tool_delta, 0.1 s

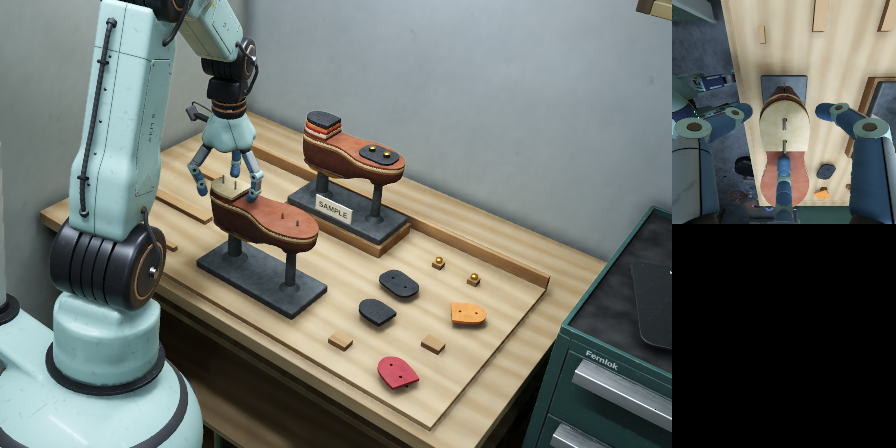R -141 770 1218, 0 100 0, 92 0 40, 83, tips 0 -48 147, 42 24 147, -45 26 146. Base. Camera 962, 4 57 82, 100 -7 0

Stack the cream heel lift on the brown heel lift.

R492504473500500501502t500500500i500500500m499501500
